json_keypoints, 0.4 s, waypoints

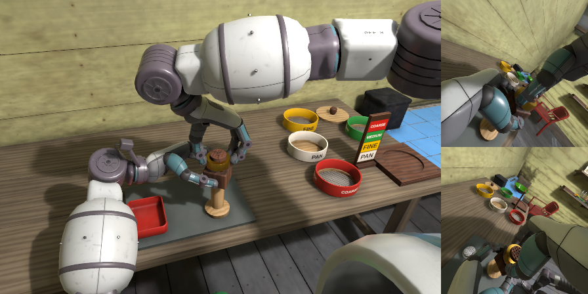R 627 312 189, 0 0 -100, 28 -96 0, 49, tips 21 22 153, 30 91 154, 5 92 154. L 626 317 138, -31 -91 -26, -95 32 2, 52, tips 21 -22 153, 30 -94 155, 6 -95 155. Base. Camera 50 324 622, 82 -3 -58, -2 -100 1
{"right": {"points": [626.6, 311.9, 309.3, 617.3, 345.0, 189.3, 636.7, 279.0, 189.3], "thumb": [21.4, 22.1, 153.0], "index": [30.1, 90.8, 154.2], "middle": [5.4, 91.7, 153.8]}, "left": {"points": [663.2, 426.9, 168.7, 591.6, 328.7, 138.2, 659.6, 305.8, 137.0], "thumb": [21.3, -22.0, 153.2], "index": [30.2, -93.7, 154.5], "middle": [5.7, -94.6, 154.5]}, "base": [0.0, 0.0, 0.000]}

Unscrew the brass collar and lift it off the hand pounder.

{"right": {"points": [626.6, 312.6, 308.3, 605.9, 329.6, 188.3, 647.8, 295.8, 188.4], "thumb": [21.6, 37.8, 150.1], "index": [29.7, 81.9, 152.3], "middle": [5.7, 86.7, 152.9]}, "left": {"points": [663.0, 427.4, 168.8, 598.5, 326.9, 138.0, 652.8, 308.5, 137.3], "thumb": [21.3, -53.8, 145.2], "index": [30.1, -72.7, 150.3], "middle": [6.0, -81.0, 150.7]}, "base": [0.2, -0.1, 0.000]}
